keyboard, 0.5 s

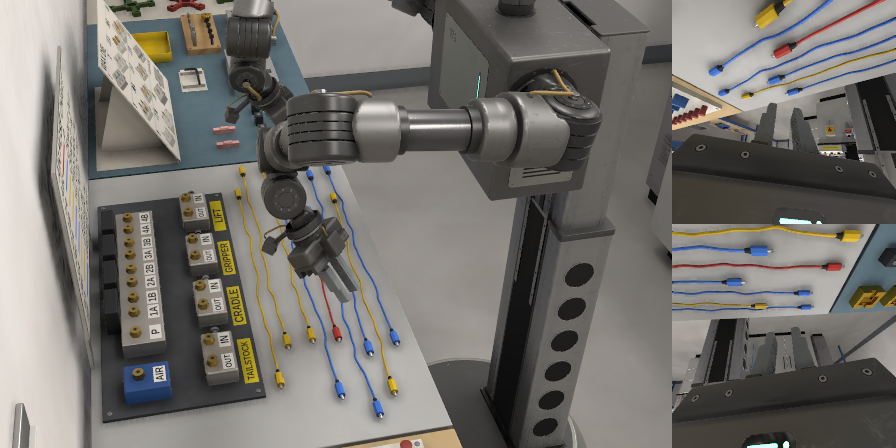R -73 984 1653, 44 87 22, -46 0 89, 21. L 33 1026 1201, 53 82 -22, 48 -7 88, 21. Base. Camera 1135, 1 59 81, 100 -1 0

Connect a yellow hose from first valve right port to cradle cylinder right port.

R> a50 f45 w54 i4 q38 l4 L> a48 f26 s12 k3 e24
